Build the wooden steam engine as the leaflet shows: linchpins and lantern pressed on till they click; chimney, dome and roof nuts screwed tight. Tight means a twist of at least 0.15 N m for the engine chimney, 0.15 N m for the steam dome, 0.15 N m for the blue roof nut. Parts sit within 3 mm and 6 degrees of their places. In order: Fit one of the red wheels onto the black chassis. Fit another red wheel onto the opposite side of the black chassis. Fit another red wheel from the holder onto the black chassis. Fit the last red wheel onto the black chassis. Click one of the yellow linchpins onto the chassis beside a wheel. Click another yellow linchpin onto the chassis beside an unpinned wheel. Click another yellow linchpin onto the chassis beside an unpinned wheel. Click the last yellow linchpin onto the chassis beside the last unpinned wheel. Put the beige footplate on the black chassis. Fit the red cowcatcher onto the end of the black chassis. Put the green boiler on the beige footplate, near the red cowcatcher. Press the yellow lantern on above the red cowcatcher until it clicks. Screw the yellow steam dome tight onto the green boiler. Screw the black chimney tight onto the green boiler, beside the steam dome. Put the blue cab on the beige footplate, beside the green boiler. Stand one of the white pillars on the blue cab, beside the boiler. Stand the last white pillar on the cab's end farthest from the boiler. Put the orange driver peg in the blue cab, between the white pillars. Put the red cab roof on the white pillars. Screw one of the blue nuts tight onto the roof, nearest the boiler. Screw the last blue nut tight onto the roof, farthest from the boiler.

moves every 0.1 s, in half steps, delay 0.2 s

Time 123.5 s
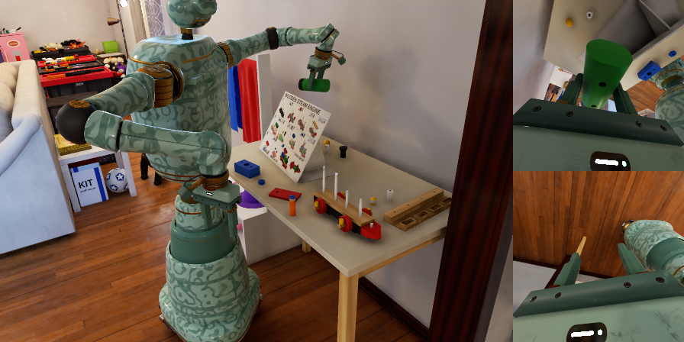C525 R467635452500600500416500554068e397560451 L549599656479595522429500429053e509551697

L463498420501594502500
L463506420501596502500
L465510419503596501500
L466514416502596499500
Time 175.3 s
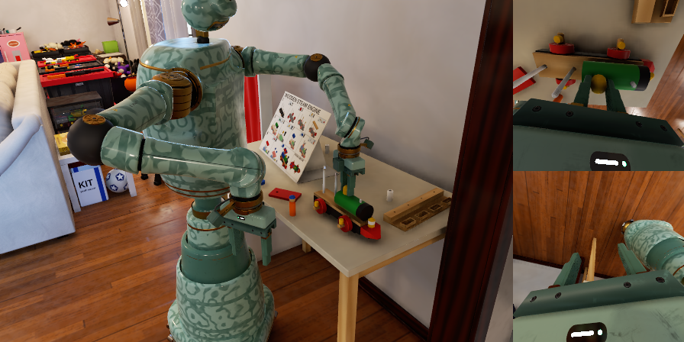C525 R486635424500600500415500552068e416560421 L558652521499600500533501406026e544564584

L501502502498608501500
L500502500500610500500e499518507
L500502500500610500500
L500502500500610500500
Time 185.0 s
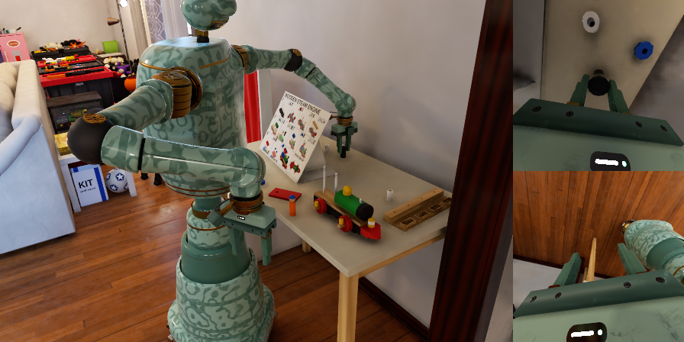C525 R486635424500600500415500552068e417560421 L582672650499600500588501548034e528570665

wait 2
L498474496500504500500
L498450488500510500500
L498442467500524500500
L500446445500540500500e504472500
L500456420500556500500
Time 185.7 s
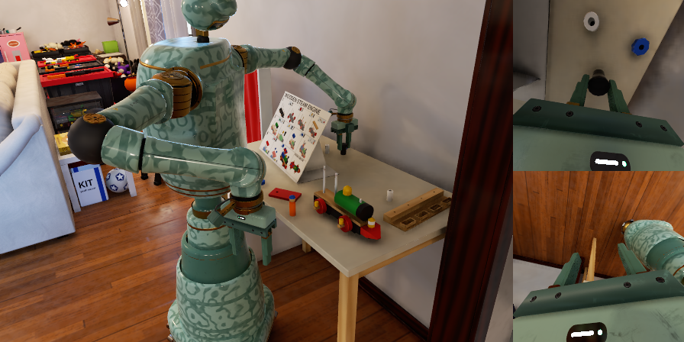C525 R486635424500600500415500552068e417560421 L582666649500600500590500544034e526567667

L500464400499572503500
L500472391499578503500
L498480387500580500500
L498488387500582500500
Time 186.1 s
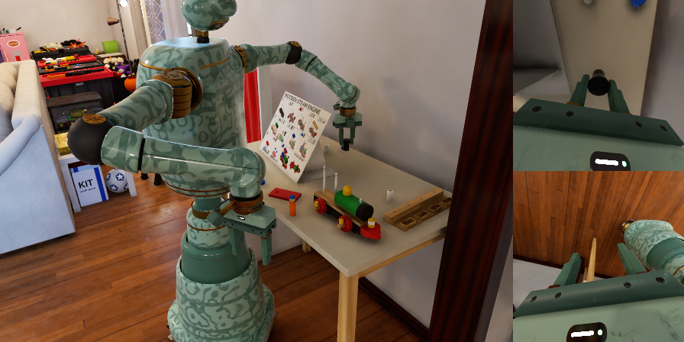C525 R486635424500600500415500552068e416560421 L582656632500600500600500504034e529563665

L498492387500582500500e542500439
L499496389498580501500
L498500396498574501500
L498502421500558500500
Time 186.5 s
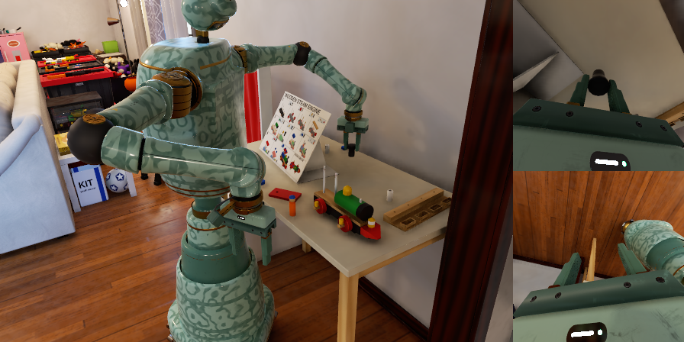C525 R486635424500600500415500552068e416560421 L581653607500600501583501444034e538563653

L501500447499540498500
L499500473499520498500
hold
hold
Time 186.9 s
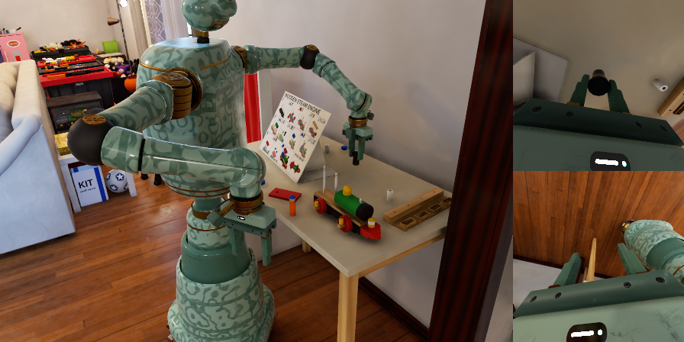C525 R486635424500600500415500552068e416560421 L581653589499600500549501413034e543565642

hold
hold
B503494500
B509483499
B516473499
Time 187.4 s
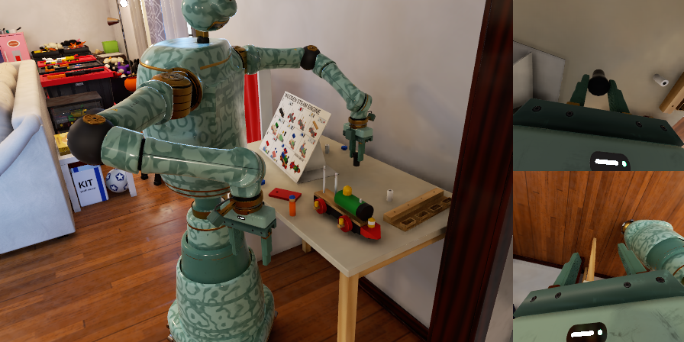C525 R486635424500600500415500552068e416560421 L581654588500600500547500412034e544565641

B520465499
B522460499
B523459499
B522462498
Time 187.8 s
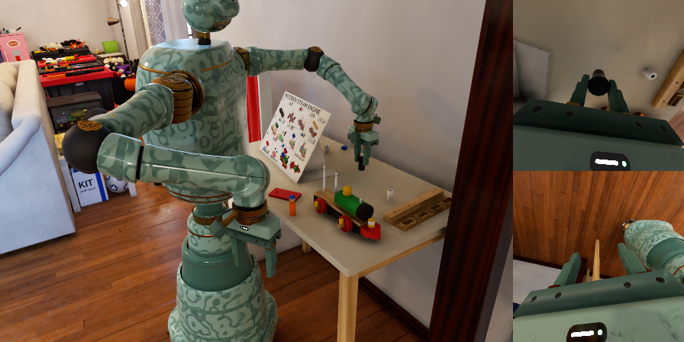C525 R489635411500600500415500552068e419560409 L584654575500600500547500412034e547565628

B519468499
B513477499
B507488499
hold
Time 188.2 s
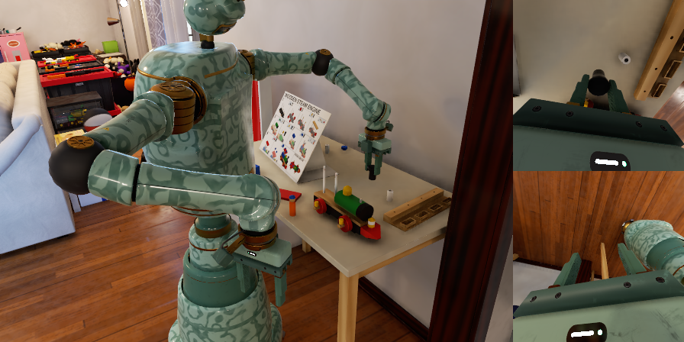C525 R493636392500600500415500553068e423560391 L589654556500600501547501412034e552565610

hold
hold
hold
hold
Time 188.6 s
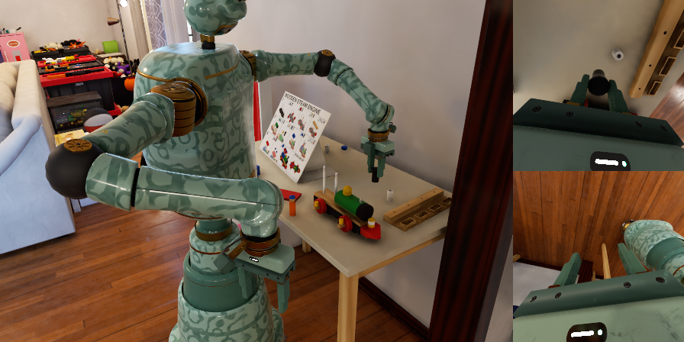C525 R493635390500600500415500553068e424560387 L589654553500600500547500412034e552565606

hold
L486490476
L473478447
L461466421
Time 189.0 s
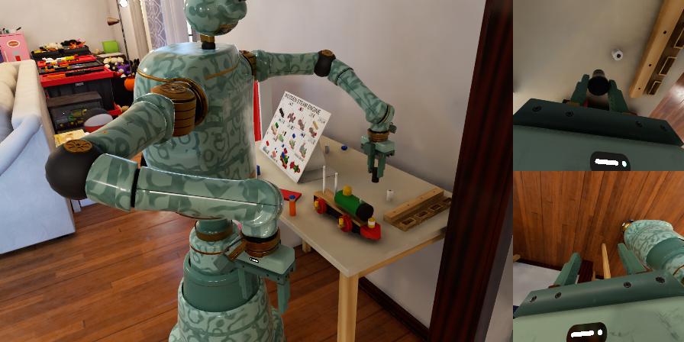C525 R493635390500600500415500553068e424560387 L589654553500600500547500412034e553565606

L451462404
L447460397
L447462397
L446470398
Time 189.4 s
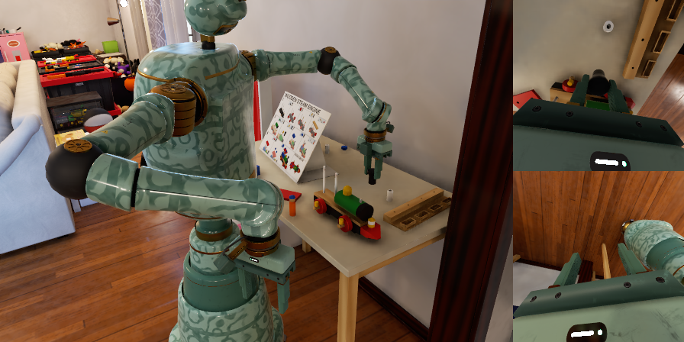C525 R493635390500600500415500553068e424560387 L581647536500600501547500412034e555561597

L447480404
L456492424
L469500448498500501500
L484500475
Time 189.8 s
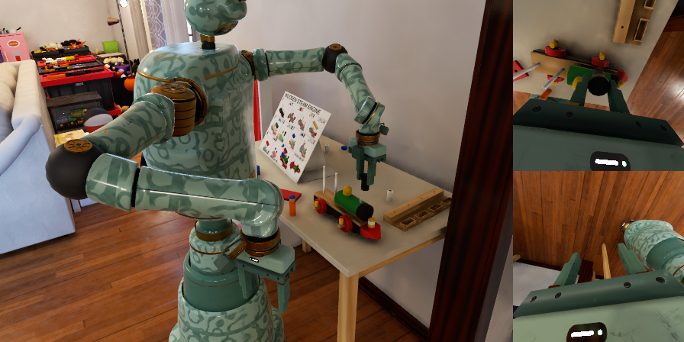C525 R493635390500600500415500553068e424560387 L569641514500600501547501412034e558557580

hold
hold
hold
L500500500
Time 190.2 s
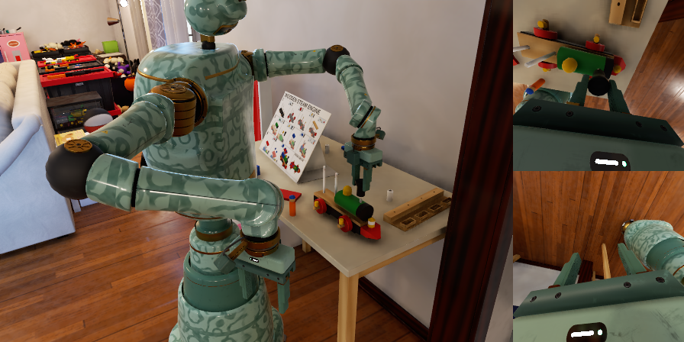C525 R494635390500600500415500553068e424560387 L565641507500600500547501412034e558557574

hold
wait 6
L500508500
L500516500
L500518500
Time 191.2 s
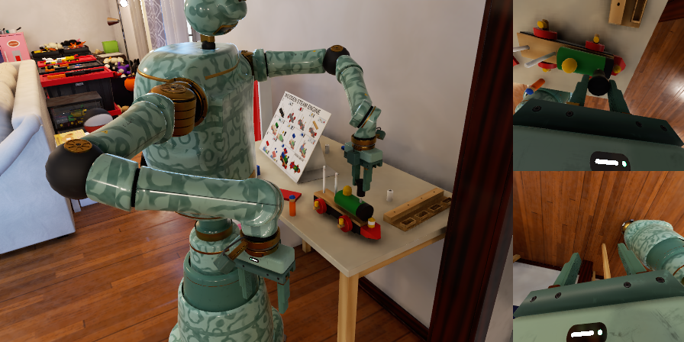C525 R493635390500600500415500553068e423560387 L565641507500600500547500412034e558557574

L500514500
hold
hold
L500500500500508500500
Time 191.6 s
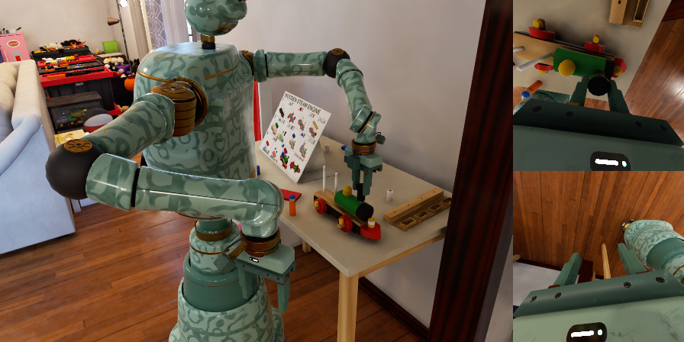C525 R493635390500600500415500553068e424560387 L565644507499600500547500412034e558560573

L500500500500548500500
L498502501500588500500
L500502500500606500500
L500502500500610500500
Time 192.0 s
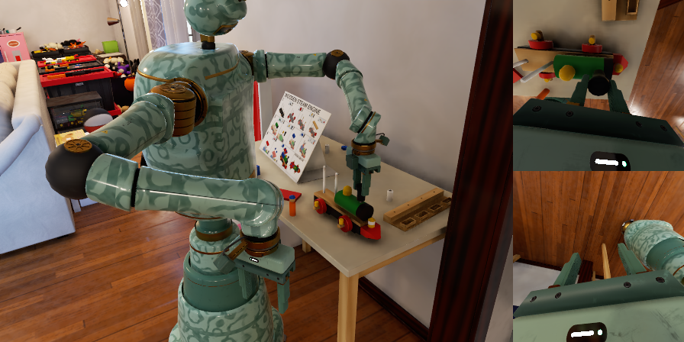C525 R493635390500600500415500553068e424560387 L565644507500600500523500403034e558561574

L501502502500608500500
L501502502500610500500
L500502500500610500500
L500502500500610500500
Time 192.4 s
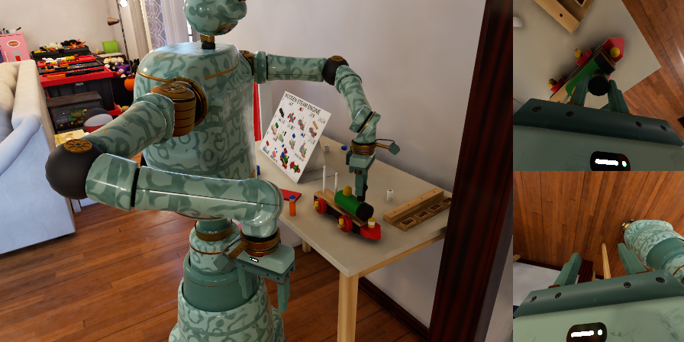C525 R493635390500600500415500553068e424560387 L565644507499600500443500418034e557566576

L500502500500610500500
L500502500500610500500
L499502498500610500500
L499502498500610500500
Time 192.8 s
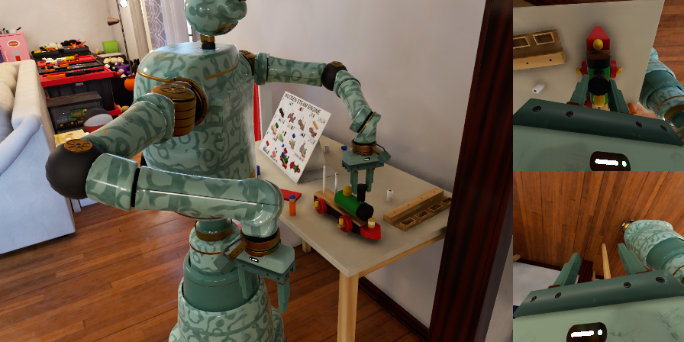C525 R493635390500600500415500553068e424560387 L566645507499600500401499488034e557571578

L499502498500610500500
L499502498500610500500
L499502498500610500500
L497502499500610500500
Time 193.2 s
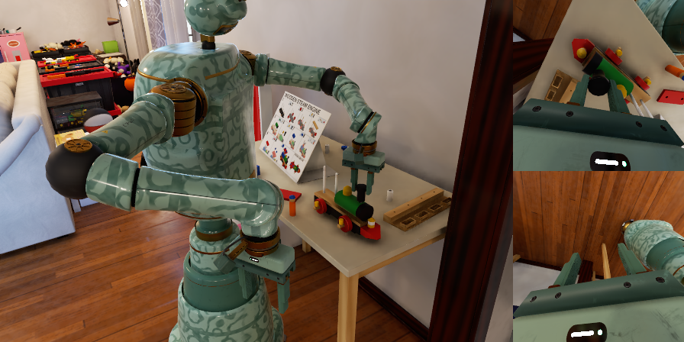C525 R493635390500600500415500553068e424560387 L566645507499600500425500567034e556575578

L497502499500610500500
L497502499500610500500
L497502499500610500500
L498502501500610500500
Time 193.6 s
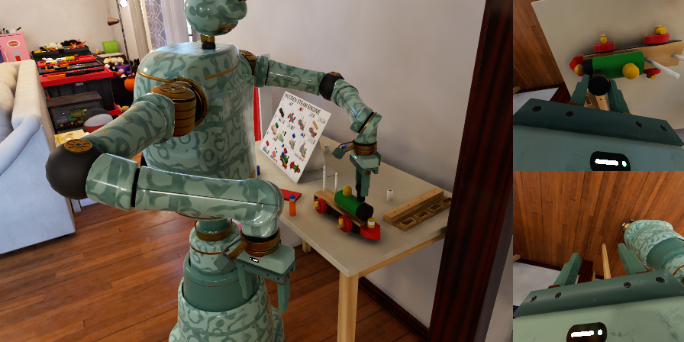C525 R493635390500600500415500553068e423560387 L566645507499600500500500600034e555579578

L498502501500610500500
L497502502500610500500
L497502502500610500500
L498502501500602500500
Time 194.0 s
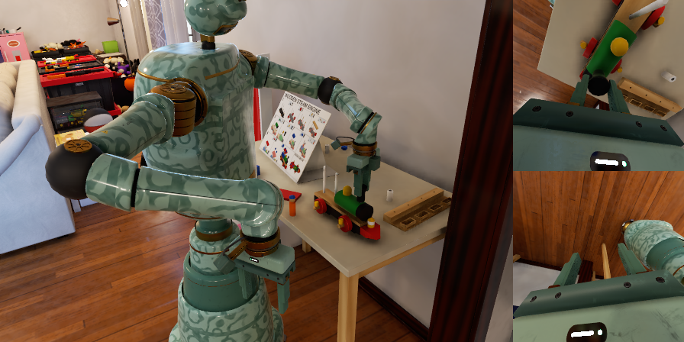C525 R493635390500600500415500553068e423560387 L566645507499600500575501566034e554583578

L498502501500564500500
L498502501500522500510
hold
L500500500500492500500
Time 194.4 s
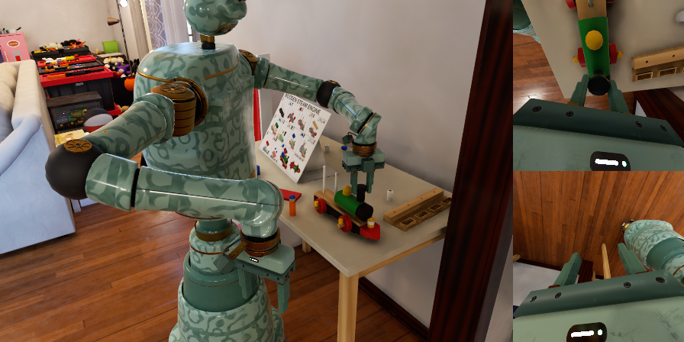C525 R493635390500600500415500553068e423560387 L565645507499600500599501512039e553586578

L500498500500452500500
L501498502500410500500
L501498502500392500500
L500498500500390500500
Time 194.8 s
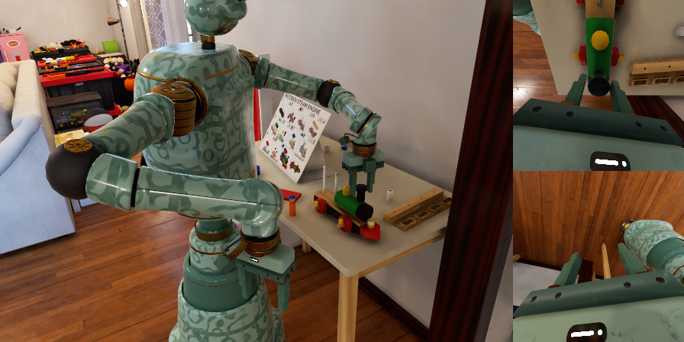C525 R493635390500600500415500553068e424560387 L565645507499600500593501536044e553586578

L498498501500390500500
L498498501500390500500
L500500500500390500500e507476496
L500500500500390500500
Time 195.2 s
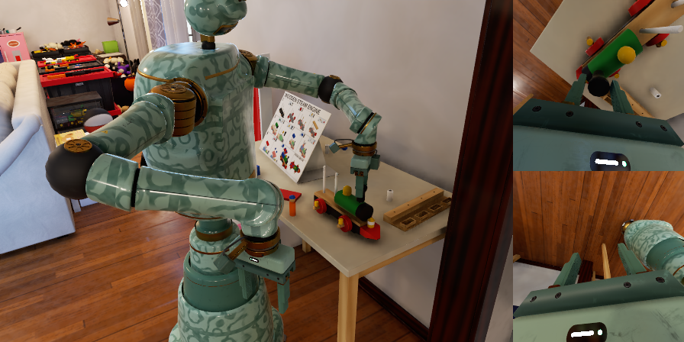C525 R493635390500600500415500553068e424560387 L566645507499600500535501594044e554582579

L498498501500390500500
L498498501500390500500
L500498500500388500500
L500498500500390500500
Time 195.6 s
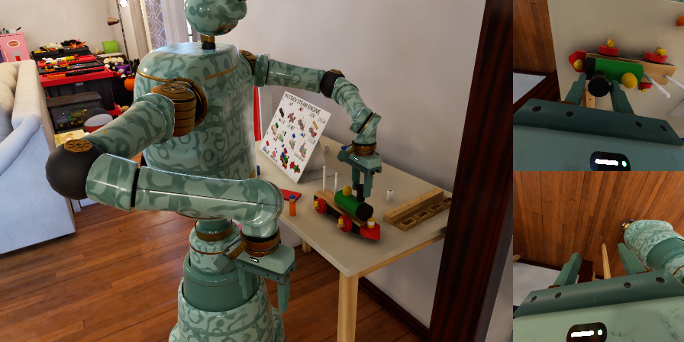C525 R493635390500600500415500553068e424560387 L565645507499600499452500588044e556577578

L500500500501390502500
L500500500501390502500
L500498500500390500500
L499498503500390500500
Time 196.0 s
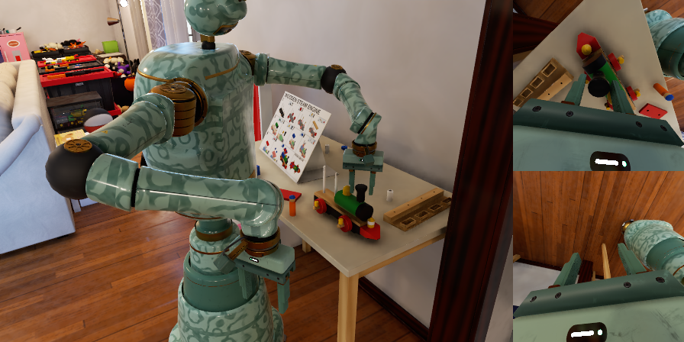C525 R493635390500600500415500553068e424560387 L566645507499600500402499522044e557573577

L498498501500390500500
L500498500500390500500
L498500501500390500500
L498500501500390500500
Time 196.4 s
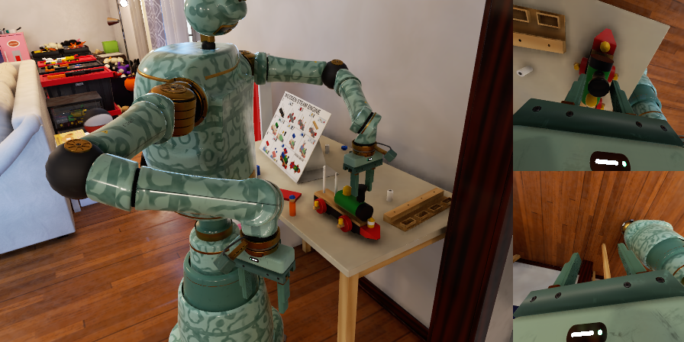C525 R493635390500600500415500553068e424560387 L566645507499600500419499441044e557569577

L498498501500390500500
L500498500500390500500
L500498500500390500500e500470488
L498498501500396500500
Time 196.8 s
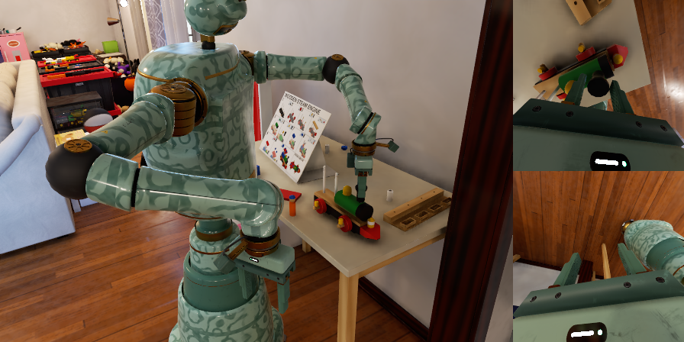C525 R493635390500600500415500553068e424560387 L566645507499600500491500400044e557565575

L498498501500436500500
L498500501500480500460
L501500502500498500460
L500500500498500501460
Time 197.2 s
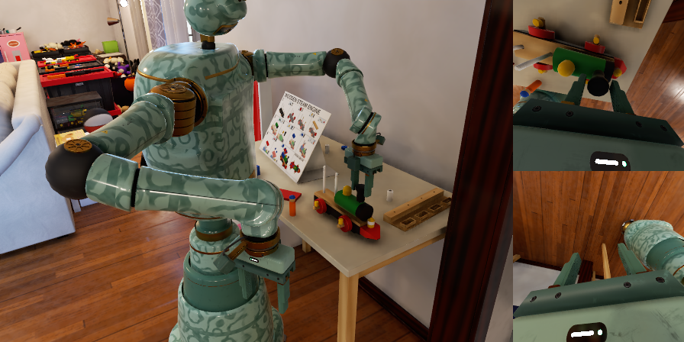C525 R493635390500600500415500553068e424560387 L565645507499600500549501413044e558560573

L500500500500500500490
L500500500500502500490
L500500500500502500490
L498500501500500500500
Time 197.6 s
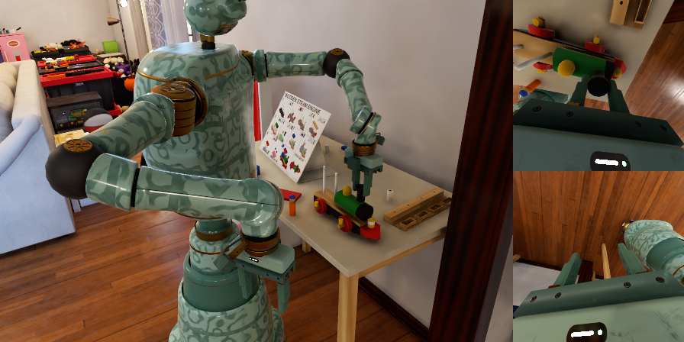C525 R493635390500600500415500553068e424560387 L565645507499600500549501413034e558560573

hold
hold
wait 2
L500500500500546500500
L500500500500594500500
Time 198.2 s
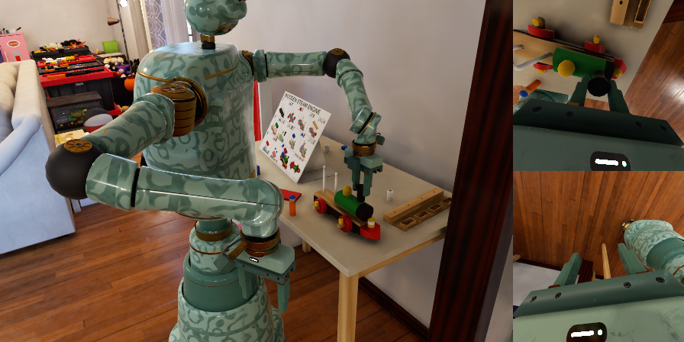C525 R493635390500600500415500553068e424560387 L565645507499600500549500413034e558560573

L501500502500610500500
L500500500500612500500
L500500500500610500500
L500500500500610500500
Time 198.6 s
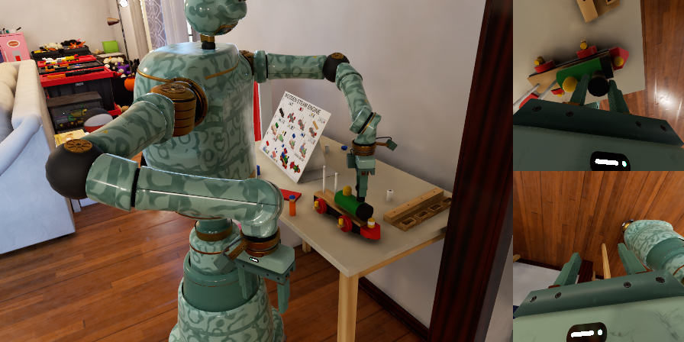C525 R493635390500600500415500553068e424560387 L565645507499600500483500401034e558563575

L500502500500612500500
L500502500500610500500
L500502500500610500500
L500502500500610500500
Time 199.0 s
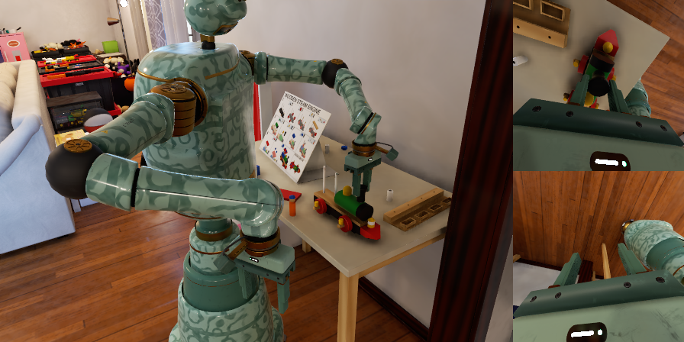C525 R493635390500600500415500553068e424560387 L566645507499600500415499448034e557569576

L500502500500610500500
L500502500500610500500
L500502500500610500500
L497502499500610500500
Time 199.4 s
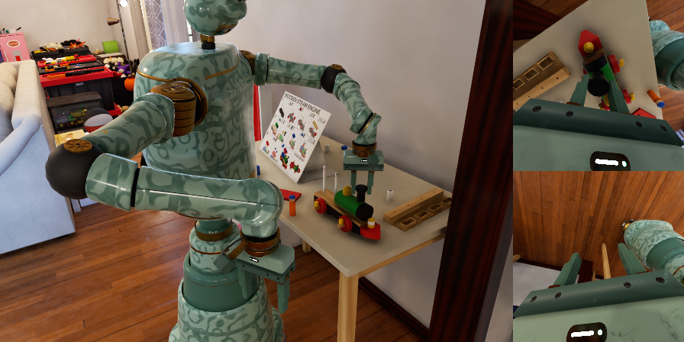C525 R493635390500600500415500553068e424560387 L566645507499600500404499529034e557573577

L497502499500610500500
L498502501500612500500
L498502501500612500500
L498502501500610500500
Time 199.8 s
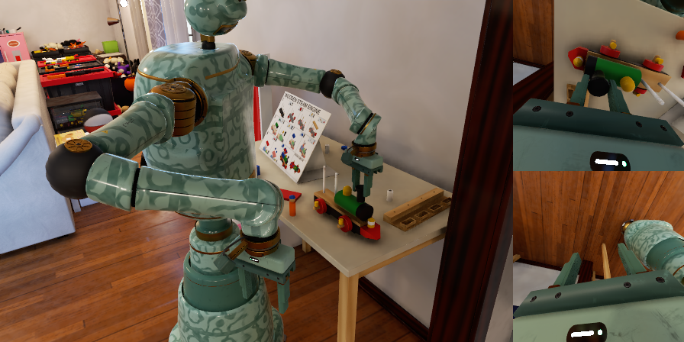C525 R494635390500600500415500553068e424560387 L566645507499600500459500591034e556577578

L498502501501610502500
L498502501501610502500
L498502501500610500500
L498502501500610500500
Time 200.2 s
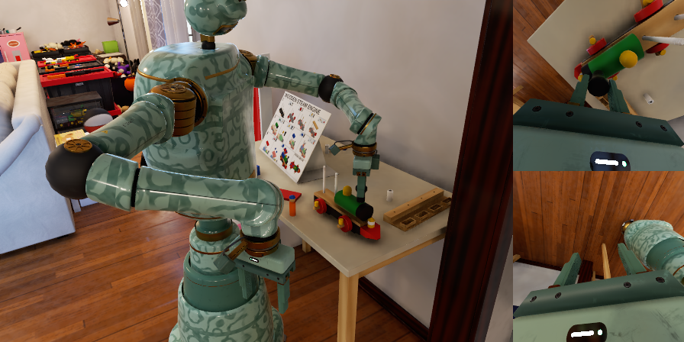C525 R493635390500600500415500553068e423560387 L566645507499600500542500591034e555581578

L499502503500610500500
L499502503500602500500
L499500503500562500500
L498500501500522500510
